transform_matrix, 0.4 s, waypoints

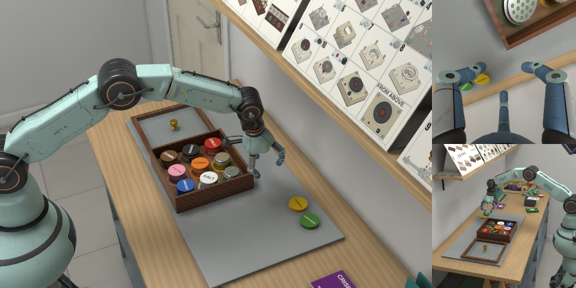R 691 -110 987, 23 6 -97, 80 56 22, 70, tips 0 -43 147, 37 21 146, -37 21 147. Base. Camera 123 -1206 2052, 28 73 -62, 92 -39 -5
matrix: -0.562 0.795 0.228 0.691 0.824 0.564 0.061 -0.110 -0.080 0.222 -0.972 0.987; gripper: 0.070; thumb: 0.000 -0.043 0.147; index: 0.037 0.021 0.146; middle: -0.037 0.021 0.147
base: 0.000 0.000 0.000

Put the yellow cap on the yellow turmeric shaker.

matrix: -0.474 0.822 0.315 0.745 0.834 0.534 -0.139 -0.190 -0.283 0.197 -0.939 0.980; thumb: 0.000 -0.044 0.147
